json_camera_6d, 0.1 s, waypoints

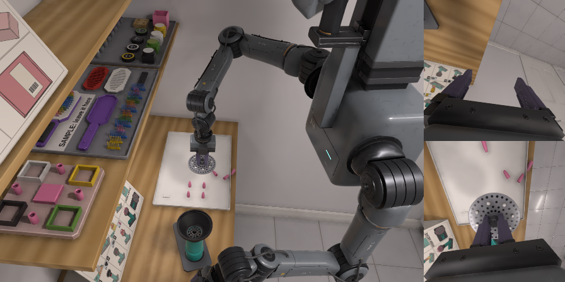R -39 80 1387, -5 73 68, 100 2 5, 19. L -49 449 947, -50 71 49, 14 62 -77, 94. Base. Camera 1175, 4 -74 -67
{"right": {"position": [-0.039, 0.080, 1.387], "rotation": [-0.021, -0.678, 0.735, 0.999, 0.020, 0.047], "gripper": 0.019}, "left": {"position": [-0.049, 0.449, 0.947], "rotation": [0.856, 0.317, 0.409, 0.136, 0.625, -0.769], "gripper": 0.094}, "base": [0.000, 0.000, 0.000]}

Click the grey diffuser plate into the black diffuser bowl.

{"right": {"position": [-0.037, 0.090, 1.360], "rotation": [-0.039, -0.678, 0.734, 0.998, 0.006, 0.059], "gripper": 0.000}, "left": {"position": [-0.049, 0.449, 0.947], "rotation": [0.861, 0.309, 0.405, 0.135, 0.627, -0.767], "gripper": 0.094}, "base": [0.000, 0.000, 0.000]}
